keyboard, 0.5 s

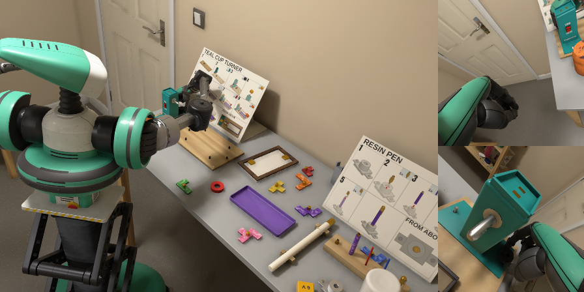R -112 1035 1636, -1 100 2, -80 -2 60, 8, tips 9 32 124, 25 65 126, 6 45 70, -10 42 61, -21 41 55. L -503 884 1479, 0 100 1, -36 1 -93, 0, tips 14 -44 124, 21 -54 126, 4 -53 125, -13 -51 122, -27 -53 109. Base. Camera 1068, 4 61 79, 100 -6 0

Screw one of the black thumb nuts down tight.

R> x5 thumb -2 -20 5 index -6 20 7
